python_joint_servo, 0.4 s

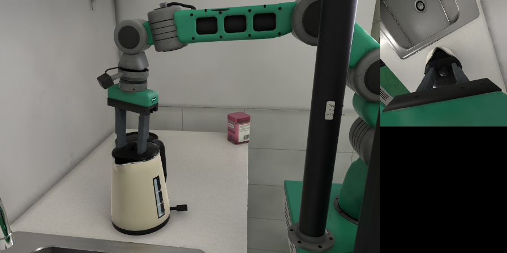R joints -91 16 20 64 2 73 -76, 57 568 220, 1 12 -99, 27 96 12, 49. Torso joints 576. Camera -644 293 528, 93 17 -34, 17 -99 -2
arm.servo_j([-1.586, 0.287, 0.342, 1.122, 0.037, 1.271, -1.321])
arm.gripper.move(0.049)
torso.move(0.576)

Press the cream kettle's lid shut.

arm.servo_j([-1.464, 0.294, 0.310, 1.100, -0.169, 1.348, -1.239])
arm.gripper.move(0.050)
